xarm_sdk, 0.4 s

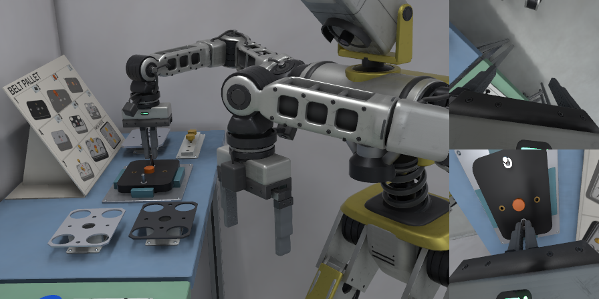R 276 -480 913, 0 0 -100, 76 -65 0, 6. L 437 128 982, 0 0 -100, 0 100 0, 110. Base. Camera 919 752 1373, -54 -78 -32, -81 59 -5
right.set_servo_cartesian([276.3, -479.9, 913.2, 179.9, -0.1, 49.5])
right.set_gripper_position(49)
left.set_servo_cartesian([437.0, 128.4, 981.7, -180.0, 0.0, -179.9])
left.set_gripper_position(850)
base.move(0.0, 0.0, 0.0)

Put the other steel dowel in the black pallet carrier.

right.set_servo_cartesian([275.9, -479.5, 904.0, 179.8, -0.2, 49.5])
right.set_gripper_position(0)
